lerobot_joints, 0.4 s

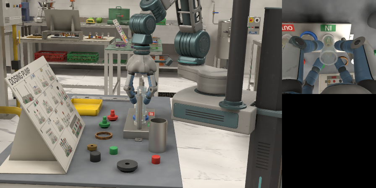R joints 31 -110 9 124 -1 46 5, 259 220 129, 0 1 -100, 27 96 1, 41, tips 0 -31 157, 30 0 158, 0 30 157, -30 0 158. Torso joints 594. Base. Camera -407 1343 463, 49 -84 -24, -86 -51 3
{"j1.pos": 31.4, "j2.pos": -110.3, "j3.pos": 8.7, "j4.pos": 124.3, "j5.pos": -0.5, "j6.pos": 46.5, "j7.pos": 5.2, "grip.pos": 26, "thumb_x.pos": 0.0, "thumb_y.pos": -30.8, "thumb_z.pos": 156.8, "index_x.pos": 29.8, "index_y.pos": 0.0, "index_z.pos": 157.6, "middle_x.pos": 0.0, "middle_y.pos": 29.6, "middle_z.pos": 157.4, "ring_x.pos": -30.2, "ring_y.pos": 0.0, "ring_z.pos": 157.5, "t1.pos": 593.9, "forward.pos": 0.0, "left.pos": 0.0, "turn_left.pos": 0.0}

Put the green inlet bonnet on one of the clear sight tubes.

{"j1.pos": 31.2, "j2.pos": -109.9, "j3.pos": 6.9, "j4.pos": 123.5, "j5.pos": -0.6, "j6.pos": 49.1, "j7.pos": 5.1, "grip.pos": 29, "thumb_x.pos": 0.0, "thumb_y.pos": -32.4, "thumb_z.pos": 157.8, "index_x.pos": 32.7, "index_y.pos": 0.0, "index_z.pos": 157.5, "middle_x.pos": 0.0, "middle_y.pos": 32.5, "middle_z.pos": 157.4, "ring_x.pos": -32.1, "ring_y.pos": 0.0, "ring_z.pos": 157.5, "t1.pos": 593.9, "forward.pos": 0.0, "left.pos": 0.0, "turn_left.pos": 0.0}
